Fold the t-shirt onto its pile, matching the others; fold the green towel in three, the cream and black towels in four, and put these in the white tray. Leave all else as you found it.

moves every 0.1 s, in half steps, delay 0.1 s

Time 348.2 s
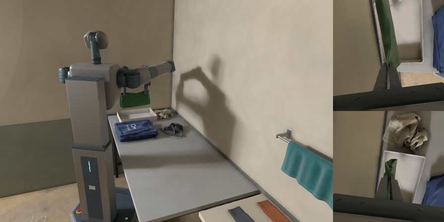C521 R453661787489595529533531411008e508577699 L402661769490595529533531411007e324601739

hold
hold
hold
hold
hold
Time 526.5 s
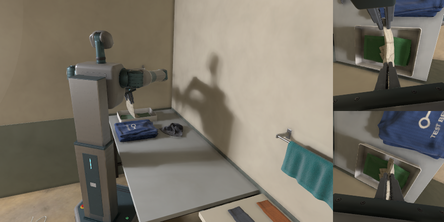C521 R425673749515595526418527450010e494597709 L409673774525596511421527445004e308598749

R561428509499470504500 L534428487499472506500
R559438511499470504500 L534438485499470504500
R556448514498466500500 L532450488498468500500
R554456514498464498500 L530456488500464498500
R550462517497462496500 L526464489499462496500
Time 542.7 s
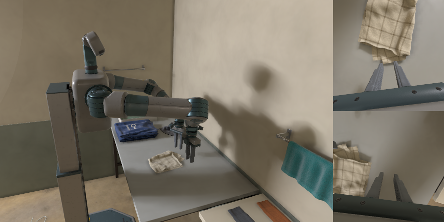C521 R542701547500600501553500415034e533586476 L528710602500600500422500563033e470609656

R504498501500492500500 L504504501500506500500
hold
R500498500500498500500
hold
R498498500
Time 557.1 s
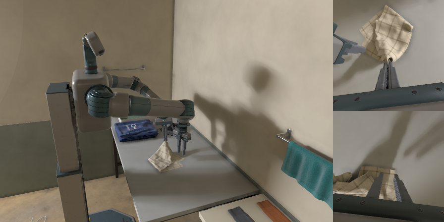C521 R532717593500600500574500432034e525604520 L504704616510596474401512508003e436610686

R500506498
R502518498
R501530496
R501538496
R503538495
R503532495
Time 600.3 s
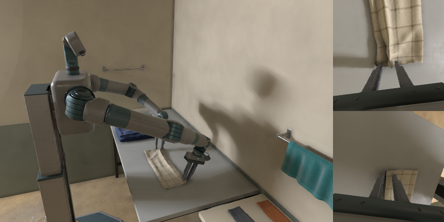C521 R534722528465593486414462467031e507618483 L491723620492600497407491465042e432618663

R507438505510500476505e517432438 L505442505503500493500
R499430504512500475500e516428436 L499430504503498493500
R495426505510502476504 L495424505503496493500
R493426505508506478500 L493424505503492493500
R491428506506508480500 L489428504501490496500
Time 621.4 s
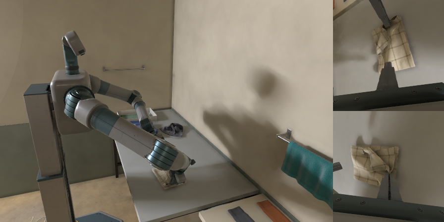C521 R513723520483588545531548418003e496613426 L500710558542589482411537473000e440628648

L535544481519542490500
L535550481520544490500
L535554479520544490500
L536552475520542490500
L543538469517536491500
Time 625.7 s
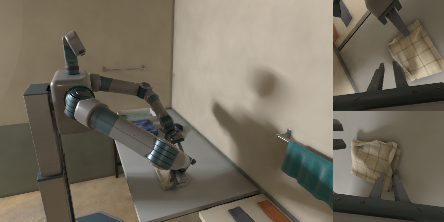C521 R514722517484590542532544416028e496612425 L528698544537591483408539507027e462606624

R506474477487500494500e511466502 L431482556497474519500
R505464475482500493504e513458504 L427484557497474519509
R506458477480504494500 L431486556499474518500
R503454481481508496506 L439490552500476520504
R502452487481520497500 L449494544499480518500e487488529
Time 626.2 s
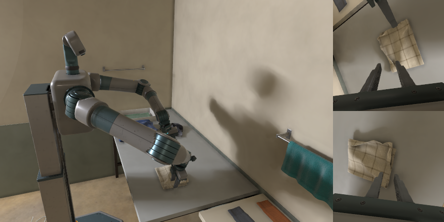C521 R515717512487594533533535412036e498605425 L515695555528595487404527490046e458603635

R500452492482530499505 L458496538499484516505
R497452494482538501500 L464498535500486512500
R495450497482542503506 L468498533500488512504
R495450497482544503500 L471498530498490513500
R495452497480546504506 L473498528498490513504
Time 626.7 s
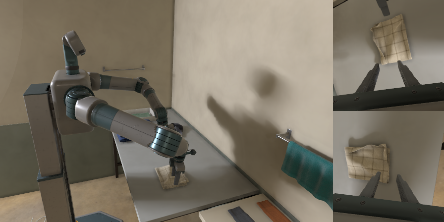C521 R516707510493597522512523403053e499597425 L506694563518598490404516478059e455601641

R493458497480546504500 L476500525498490513500
R493464497482546503504 L478500523500490512503
R496470499484546503500 L479500520500492510500
R498476498486546503500e512484520 L481498518500492508500
R496480501490544502500 L483498518499494506500
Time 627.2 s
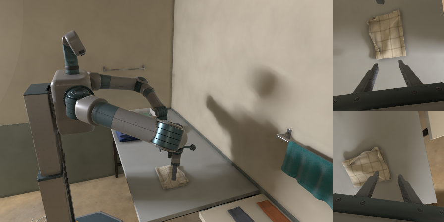C521 R515700509496599511480510403063e501593428 L502695568511599490404508472066e453601644

R496482503492544500505 L485498517501496506505
R497484505494544499500 L485498515
R497486507494542499500 L487498515501498504500
R495488507494540501500 L486498513501496504500
R496488509494540501505 L488498512501496504503
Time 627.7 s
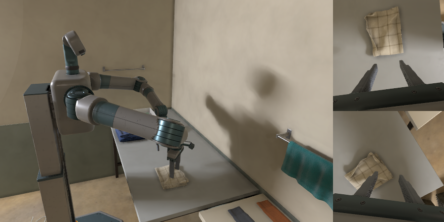C521 R515697509499600507454506411068e502592430 L500694570508599491405505469071e452601646

R496488509496538501500 L488498512
R496490509496536501500 L490498510500498502500
R496492509496532499500 L490498510500498502500
R496492509496530499503 L491498508500498502503
R498492509496530499500e507498517 L493498507500498502500
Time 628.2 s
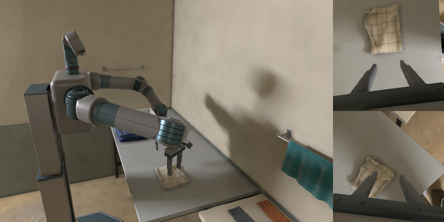C521 R515695511499600504432503426073e503592432 L498694573506599491406503467074e451601647

R498494509496528501500e507498517 L493498505500498502500
R498494509498526500500e508498519 L493498505500498502500
R496496509498526500503 L493500505500498502500
R496496509498524498500 L495498505500498502500
R496496509496524499500 L495498505500498502503
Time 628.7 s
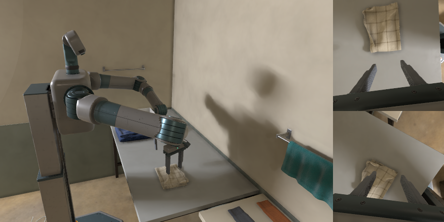C521 R515695513500600502418501442079e504592435 L497695574505600492406501466077e450601648

R498496509496522501500 L496498503500498502500
R497498507498520500500 L496498503500498502500
R497498507498514500500
hold
hold
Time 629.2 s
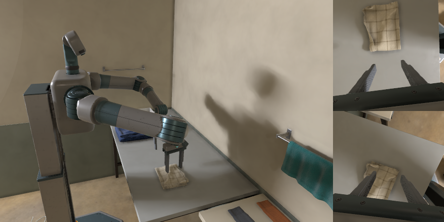C521 R514694514500600500412500453079e505592437 L497694574503600492406500465080e451601648

hold
hold
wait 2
R503506506500504500496 L506508489500500500494
R509518513500506500488 L516518477502502502486
R514532520502510500500 L524532465505502503500
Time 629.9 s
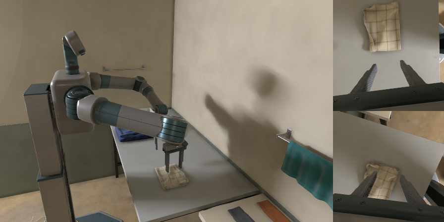C521 R515695515500600499411500455067e505593437 L498695573503600492406500465066e451601647

R519544523502512500489 L531544459507504503489e535526430
R519556525502514500500 L534556455509504502500e538530420
R519566525500514498492 L534566453509506502492
R517574523500514498500 L531574458509506502500
R514578520500514498500 L528578464506506501500
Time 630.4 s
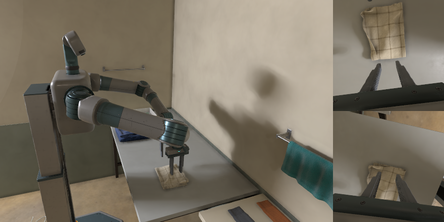C521 R519706519500600500407500463048e507599443 L504706565500600497405499468047e458606634

R509578517502512500500e501548538 L523578471
R507574513502508500497 L516574479504502497497
R504566509502506498500 L511566484502502498500
R501556506500504498500 L506556491
R501538504 L503538495
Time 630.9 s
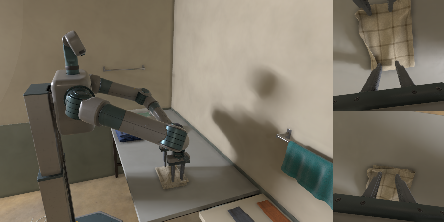C521 R521721522500600500405500469045e507608450 L509721560499600500405499470044e460617621

hold
hold
hold
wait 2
L496500501
R498500500
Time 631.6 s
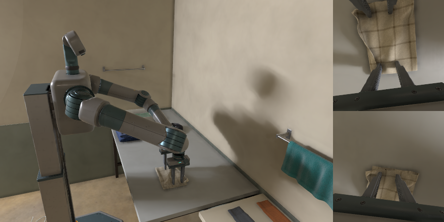C521 R521725522500600500405500470045e506611452 L509725559500600500405500470044e460620619

hold
L498500500
R496500501 L498502500
R496502501
L498502500
L496500503
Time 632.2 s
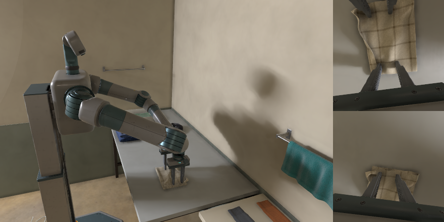C521 R521725522500600500405500470045e506611452 L509725559500600500405500470044e459621618

R494500503 L494500503
R491502504 L491500504
R487502507 L487498505
R485502507 L485498507
R483500507 L483500507
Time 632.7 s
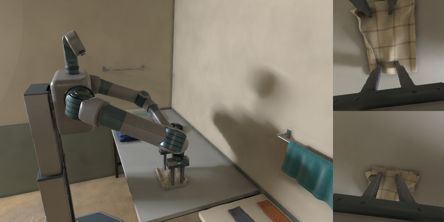C521 R520726522500600500405500470045e506612452 L508725559500600500405500470044e459621619

R479500508 L480500510
R476500511 L474500511
R472500512 L470500514
R466500515 L466500515500498500500
R461500518 L461500518
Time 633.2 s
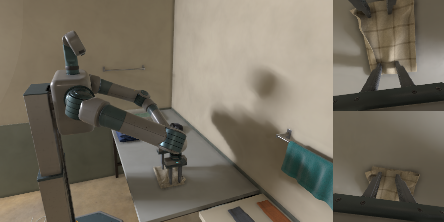C521 R516726524501600500405501470045e506613453 L504726561500600500405500470044e458621624

R455500519 L455500521
R449500522500498502500 L449500522
R442500525 L444500525
R438500528 L436500527
R433500531500498500500 L430500530
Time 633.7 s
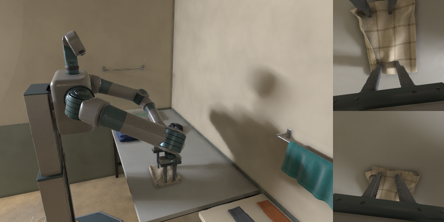C521 R508726528500600500405500470045e506614455 L496726565501600500405500469044e455620630

R427500532 L427500532500498502500
R423500535 L423500535
R419500536 L419500536
R416500539 L415500535
R415500537500498500500 L413502537500498500500
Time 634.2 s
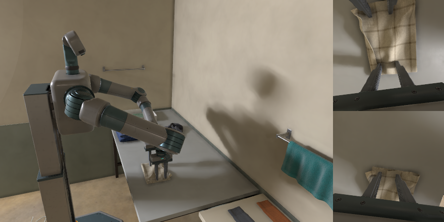C521 R495726534500600500405500469045e506618460 L482726571500600500405500469044e449621640

R414500539 L411502537
R414500539 L411500537
R416500539500498502500 L413500537500498502500
R417500536 L415502537
R419500536 L417502534500498502500
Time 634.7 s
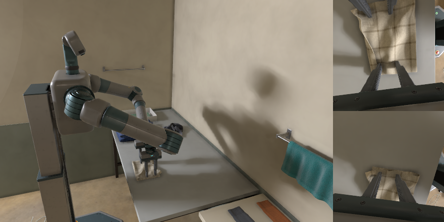C521 R478726542501600500405501468045e505624469 L465726578501600500405501468044e441622651

R421500535 L421502533
R425502533 L424502531
R431500532500498500500 L430502530
R436500528 L434502527
R442500525 L440502526500498502500
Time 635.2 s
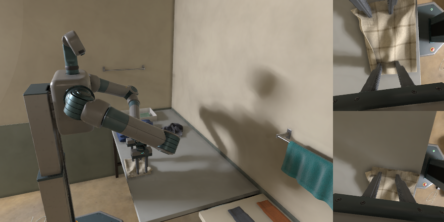C521 R463726548500600500406500467045e502630479 L450726585501600500406500467044e432623660

R447500522 L445502523
R453500521 L451502520
R457500518 L458502516
R462500515 L462502515
R468500512 L468502512
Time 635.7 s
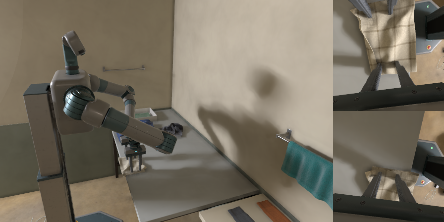C521 R453726553500600500406500466045e499634487 L440726589500600500406500466044e425624666

R476502511 L471502510
R479500508 L479502508
R483500507 L483502505
R485500505 L485502505
R489502504 L487502505
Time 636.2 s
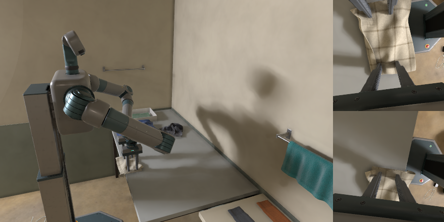C521 R448726555500600500406500466045e498637490 L435726592500600500406500466044e421625668

hold
L494502501
hold
hold
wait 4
R498490498502498500500 L498492500500498500503
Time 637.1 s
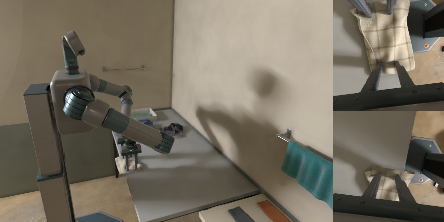C521 R447726556500600500406500466045e497637491 L433726592500600500406500466044e420625669

R500480498502496500509 L498480500502498498510
R502464498502496498500 L500466502501496496500
R503454495503496495510 L502454500503496493509
R503446495504498489500 L504446501504498489500
R506444497507498484505 L502444502507500484505
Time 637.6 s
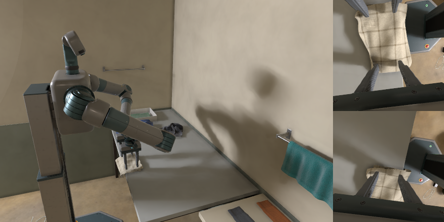C521 R447720556502600501407502464063e498635491 L433721593502600501407503464063e420623670

R504450497507500482500 L502450502507500482500
R504458497507500484500 L502458502507500484500
R504472497504500489500 L502472502504500489500
hold
hold
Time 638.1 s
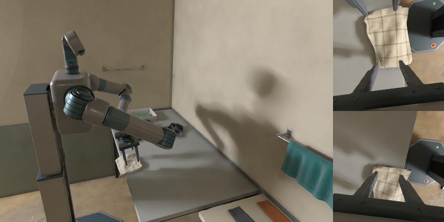C521 R448712555512599505407513464068e500632493 L434712593512599504407513465068e419622671

hold
R498498498
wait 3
R499500496 L497500496
hold
hold
R497500496 L499498496
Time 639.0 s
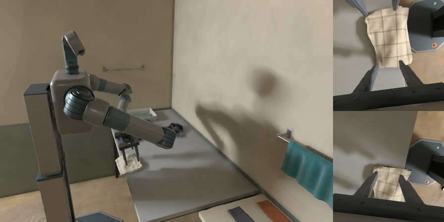C521 R448712555512599505408513464068e500632493 L434712593513599505407514465068e419622671

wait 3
B499500500
B490500500
B475500500
B463500500
B460500500
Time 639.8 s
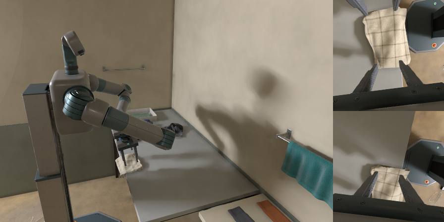C521 R445712554512599505407513464068e495632492 L431712592512599504407513464068e415622669

B467500500
B483500500
hold
hold
hold
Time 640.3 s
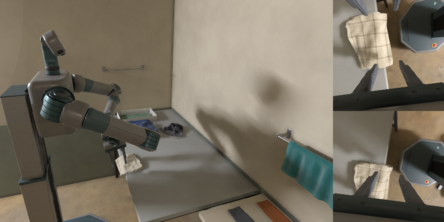C521 R430711548513599506408514464068e482632487 L416711586513599505408514465068e402622664

hold
hold
hold
hold
hold
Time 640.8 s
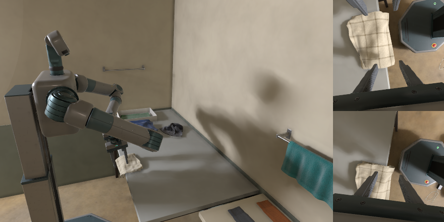C521 R431712549512599505408514464068e483632487 L417712587513599505407514465068e403622664

hold
hold
hold
R498502500503500493506 L498502500503500493506
R500506502505500485515 L498506502505500485515
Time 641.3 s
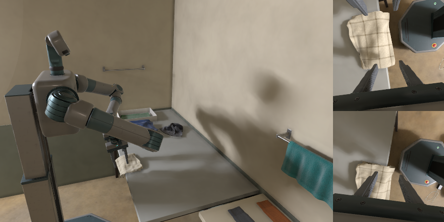C521 R432712549512599505408513464068e483632487 L417712587513599505407514465068e403622664

R501510504508500476500 L499510504510500478500
R499512506511500471527 L499512504513500471512
R499514506514500465500 L499514504514500465500
R499516504515502461514 L498516502515500461510
R498516502516502456500 L498516500516500456500
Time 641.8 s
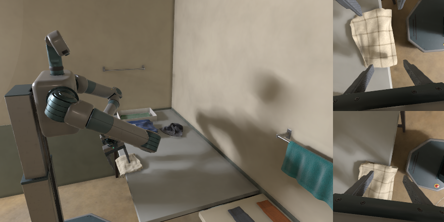C521 R432714550527596511411529465095e479636492 L417714588527596511411529466095e400629662

R498514500516502456508e459534561 L498514498516500456508e465582466
R498512500516500458500e461518573 L498512498516500458500e451584469
R498510498515500462505e464504580 L497510496515500462505e440580475
R496510499512500467500e467496582 L497508496512500467500e441568479
R498506498511500473500e470492577 L497506496511500471500e450552483
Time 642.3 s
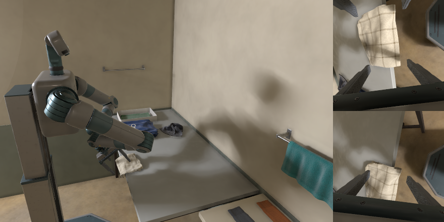C521 R432718550555581521424559471119e470643507 L417718588555581521424558471118e390648655

R500504498507500482500
hold
hold
hold
hold
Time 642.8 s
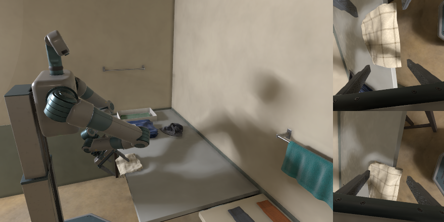C521 R432718550563574524431567474119e467642513 L417718588562574524431567473118e386652654

R498498498
R498500498500500500503 L498500498500500500503
R500508500 L500510500e489504504
R502520500500500500505e499498504 L502520500500500500504e476508505
R508532500e499496506 L507532503e465512507
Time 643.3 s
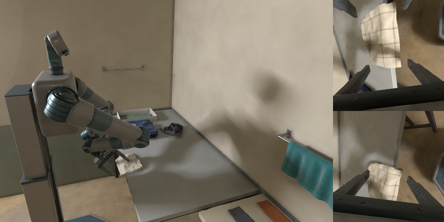C521 R432719550563574524431567474126e467642514 L417719588562574524430567474125e386652654

R513538504e500494508 L513538504e461512508
R520542506e503492507 L520542506e471508508
R527540511e505488505 L528540509500502500503
R535536512e511484502 L535536512
R539530513e514482497 L539530513
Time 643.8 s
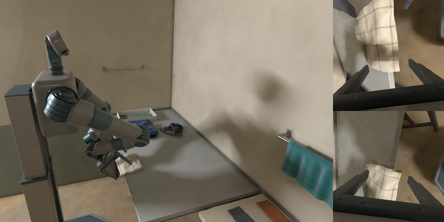C521 R435727552563574524431567474126e466642515 L421727590562574524430567474128e380655655

R539522513e515482495 L539522513
R534516510e515484495 L535514512
R523508506
hold
L504500499
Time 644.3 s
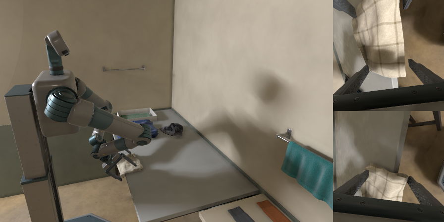C521 R442731554563574524431567474126e468639515 L428731592562575524430567474128e382653656

hold
L500498498
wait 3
R498494498500500500494 L498494498500498498492
R495488497500498500486 L495488497500498498483
R493484497 L495484495
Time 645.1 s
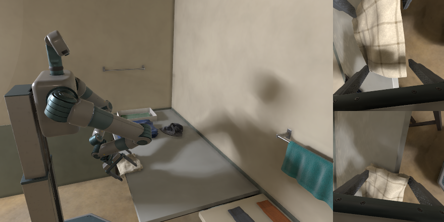C521 R442731555563574524431567474126e469638515 L428731592563574524430567474121e382652656

R493484497500500500476 L495482495502500500491
R493484495 L493482495
R493482495500500500480 L493482495500500500489
R491482496 L491482496
R491482496502500500485 L491482496500500500485
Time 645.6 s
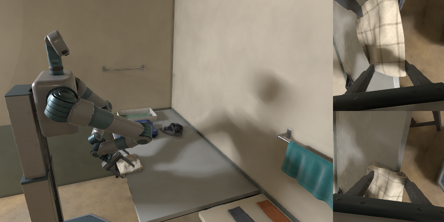C521 R441728554562575524430567473091e469637515 L427728592563574524431567473091e381653656

R489482494 L489480494
R489480494502500500485 L488480492502500500485
R486480492 L486480492
R484480493500500500485 L486482492500500500485
R484484493 L484484493
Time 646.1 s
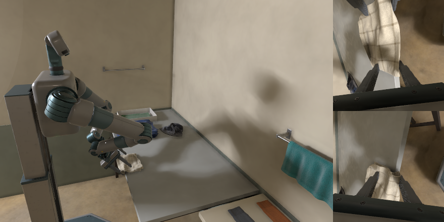C521 R439724553562574524430567473048e469637515 L425724591563574524431567474048e381653656

R482488493500500500483 L482488493500500500483
R482494491 L482494493e499504496
R482500489500500498490 L482498491500500500486
R482504489500500498490 L482502489
R484506491500500500490 L482504491500500500492e480514494
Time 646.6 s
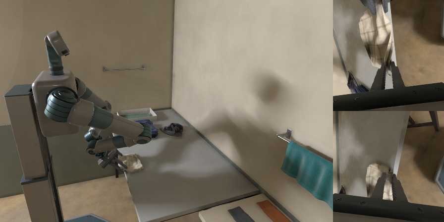C521 R436723552562574524431567473019e468638516 L422723590563574524431567473015e380653656

R487506494 L484506493
R489504494500500500495 L487506494
R489504494500500500495 L489506496
R491504496 L491504496
hold
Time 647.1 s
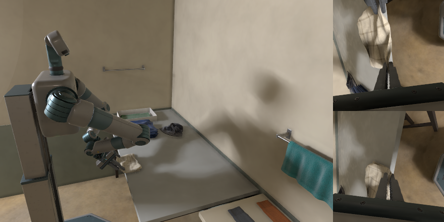C521 R433724551562574524431567473008e467640516 L419724589563574524431567473006e377656655

L497500496
R497500496
hold
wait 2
R508488500499500504500 L506488501499500504500
R515476503498500509500 L513478504498500509500
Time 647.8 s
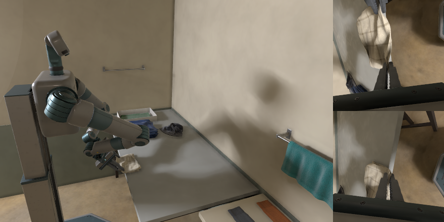C521 R433725551562574524431567473008e466641516 L418725589563574524431567473006e377656655

R522468506496500513500 L522468506496500513500
R524464508495500515500 L524464508495500515500
R526460509495500515500 L526460507495500515500
R526456509493500516500 L526458507495500515500
R528454509493500518500 L526454507493500518500e535450524
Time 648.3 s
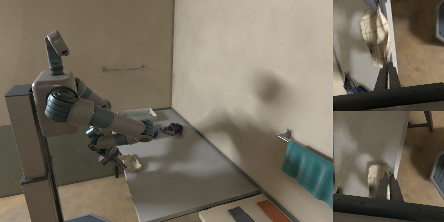C521 R437719552556580522426560471008e473633514 L422719590556580522426560472006e380651658

R528452509493500518500 L528450509493498518500e537444525
R528446509494500520500 L529444511494498520500
R529438511492500520500 L529438511492500520500
R529430513492500522500e545404469 L531430510492500522500
R529426515492500524500 L531426512492500524500
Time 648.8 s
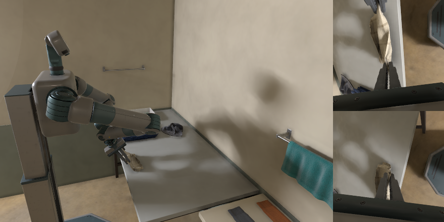C521 R443709555546587517419549469008e482618509 L428709593546587518419549469006e387640663

R531424514490500524500 L533422514490500524500
R533422514491500526500 L535422514491500526500
R538426515490500524500 L537426513490498524500
R543432514492496524500 L539432511490496522500
R551440511493492518500 L544440508493492518500
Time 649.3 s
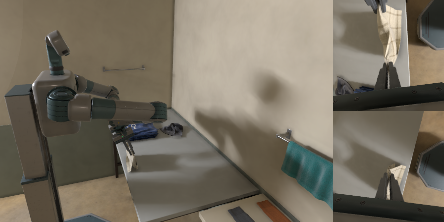C521 R449695558531595511412533466008e490599501 L435695596531594512412533466006e394624669

R558444507496488511500 L549444503494488511500e537446501
R564448502497486507500 L554446496495486507500
R568448495497484507500 L557448489497484505500
R573450488497484505500e511436441 L561450480497484505500
R578450481497484505500 L564452473497482505500
